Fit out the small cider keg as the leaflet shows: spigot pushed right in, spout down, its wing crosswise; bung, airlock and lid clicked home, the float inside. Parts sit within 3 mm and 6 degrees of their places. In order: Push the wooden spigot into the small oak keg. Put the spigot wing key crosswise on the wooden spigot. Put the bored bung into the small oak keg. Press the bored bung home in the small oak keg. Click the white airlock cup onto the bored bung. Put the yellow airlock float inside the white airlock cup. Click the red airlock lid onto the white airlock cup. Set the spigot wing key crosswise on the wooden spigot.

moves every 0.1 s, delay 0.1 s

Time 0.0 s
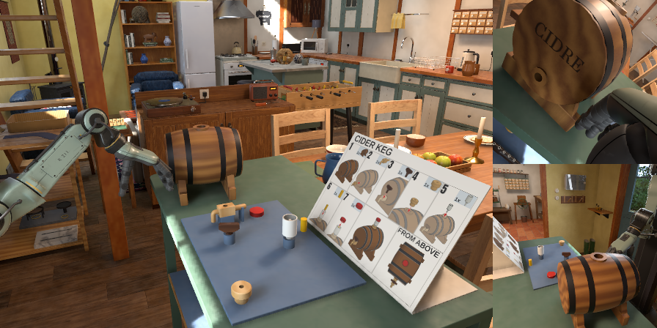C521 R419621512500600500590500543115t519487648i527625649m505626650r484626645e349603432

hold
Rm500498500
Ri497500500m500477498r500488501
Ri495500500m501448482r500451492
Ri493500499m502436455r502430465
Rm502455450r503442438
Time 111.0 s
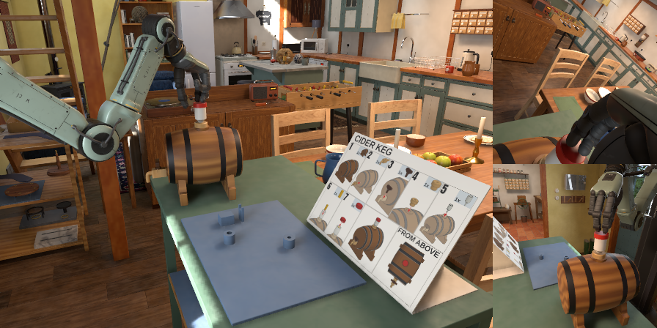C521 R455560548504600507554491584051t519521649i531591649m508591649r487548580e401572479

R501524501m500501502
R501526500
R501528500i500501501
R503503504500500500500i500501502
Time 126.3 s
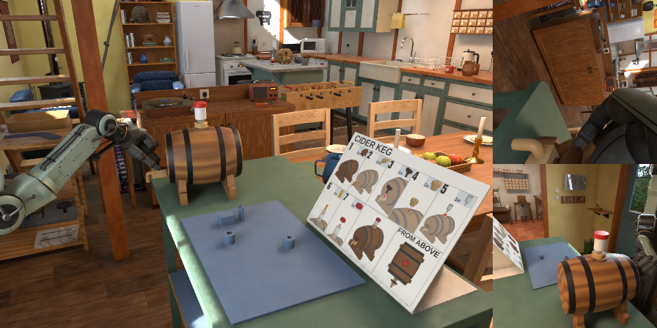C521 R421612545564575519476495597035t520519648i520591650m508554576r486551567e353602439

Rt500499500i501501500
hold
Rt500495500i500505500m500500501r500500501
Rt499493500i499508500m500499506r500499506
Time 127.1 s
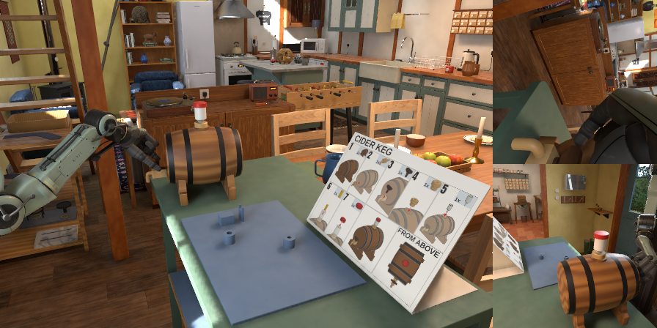C521 R421612545564575519476495597046t520511648i520600650m508553585r486548576e353602439

R493496499t500499500i500502500
R482488496
R472482492501499498500t500498500i500503500
R466479490502500493500t500497500i500503500
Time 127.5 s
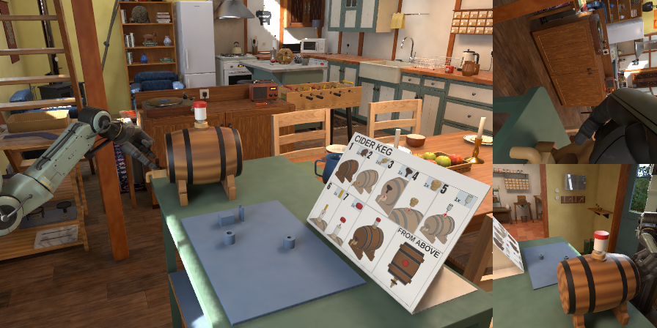C521 R414608543564574520475495597048t520510648i520602650m508552589r487548579e351602436

R464481490502500489500
R467485491503500485500t500495500i500504500
R473489493504500485500t500498500i500502500
R479491495504500487500t500496500i500504500
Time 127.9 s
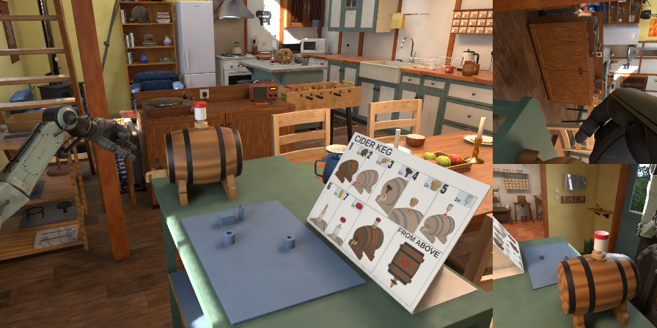C521 R400600540578558523475496597054t520506649i520606650m508552589r487548579e346602424

R487495497503500491500t500497500
R495498499
hold
hold
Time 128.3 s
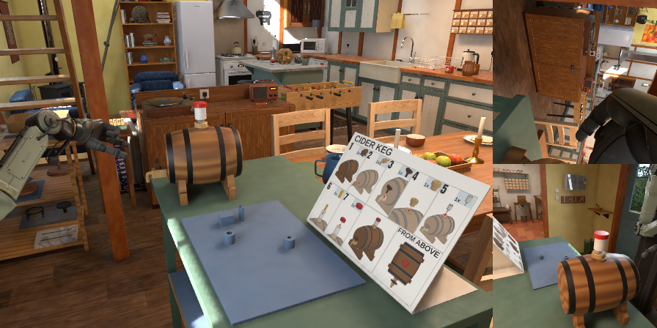C521 R397598539582551524475495597058t520504649i519609650m508552589r487548579e346602419

R500500500
hold
hold
hold
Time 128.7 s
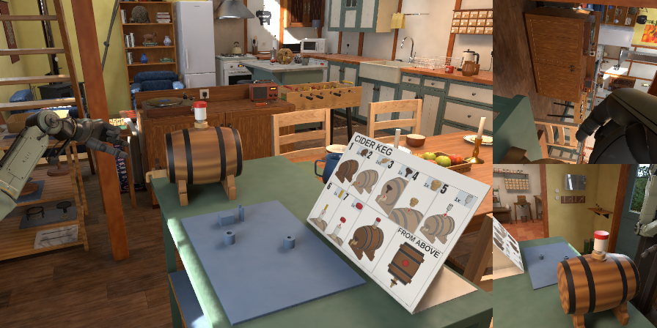C521 R397598539582551524474495597058t520503649i519609650m508552589r487548579e346602420

hold
hold
hold
hold
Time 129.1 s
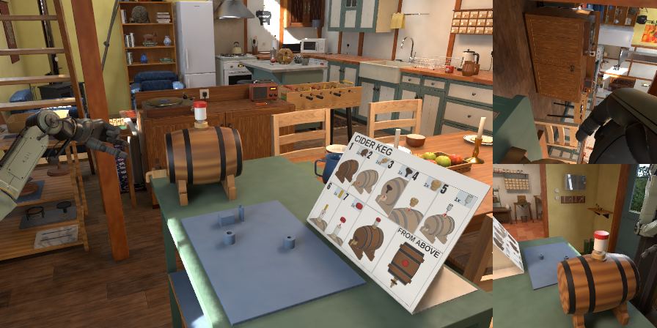C521 R397598539582552524474495597058t520503649i519609650m508552589r487548579e346602420

done
